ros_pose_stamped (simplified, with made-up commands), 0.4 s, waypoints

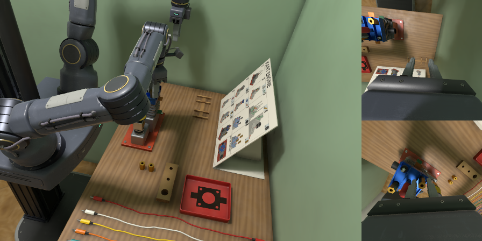R 360 140 1020, 0 0 -100, 62 -78 0, 26. L 389 378 1135, 0 0 -100, 0 100 0, 36. Base. Camera 543 -636 1623, -7 73 -68, 98 18 10
right_pose: {position: {x: 0.3595, y: 0.1397, z: 1.0202}, orientation: {x: -0.944, y: -0.331, z: 0.000, w: 0.001}}
right_gripper: {position: 0.0263}
left_pose: {position: {x: 0.3887, y: 0.3784, z: 1.1346}, orientation: {x: 0.002, y: 1.000, z: -0.001, w: 0.002}}
left_gripper: {position: 0.0361}
base: {forward: 0.0000, left: 0.0000, turn_left: 0.000}

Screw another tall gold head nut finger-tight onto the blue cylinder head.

right_pose: {position: {x: 0.3596, y: 0.1391, z: 1.0199}, orientation: {x: -0.944, y: -0.329, z: 0.000, w: 0.001}}
right_gripper: {position: 0.0003}
left_pose: {position: {x: 0.3888, y: 0.3783, z: 1.1345}, orientation: {x: 0.000, y: 1.000, z: 0.001, w: 0.002}}
base: {forward: 0.0007, left: -0.0004, turn_left: 0.000}
